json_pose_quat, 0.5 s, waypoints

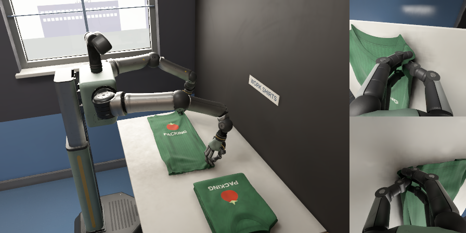R 591 -323 832, -32 -2 -95, -95 0 32, 1, tips 0 -2 141, 23 -3 142, 0 16 148, -23 2 144. L 601 283 832, -32 0 -95, 95 0 -32, 0, tips 0 2 142, 23 1 142, 0 -15 148, -23 -2 144. Base. Camera 61 -1543 1874, 23 84 -49, 96 -27 -2
{"right": {"position": [0.591, -0.323, 0.832], "rotation": [0.120, 0.698, -0.698, -0.108], "gripper": 0.001, "thumb": [0.000, -0.002, 0.141], "index": [0.023, -0.003, 0.142], "middle": [0.000, 0.016, 0.148], "ring": [-0.023, 0.002, 0.144]}, "left": {"position": [0.601, 0.283, 0.832], "rotation": [0.114, -0.697, -0.699, 0.118], "gripper": 0.000, "thumb": [0.000, 0.002, 0.142], "index": [0.023, 0.001, 0.142], "middle": [0.000, -0.015, 0.148], "ring": [-0.023, -0.002, 0.144]}, "base": [0.000, 0.000, 0.000]}

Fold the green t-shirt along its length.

{"right": {"position": [0.595, -0.322, 0.830], "gripper": 0.000, "thumb": [0.000, 0.013, 0.132], "index": [0.023, -0.004, 0.141], "middle": [0.000, -0.004, 0.141], "ring": [-0.023, -0.005, 0.141]}, "left": {"position": [0.605, 0.283, 0.830], "rotation": [0.114, -0.697, -0.698, 0.118], "thumb": [0.000, -0.013, 0.132], "index": [0.023, 0.003, 0.141], "middle": [0.000, 0.004, 0.141], "ring": [-0.023, 0.003, 0.141]}}
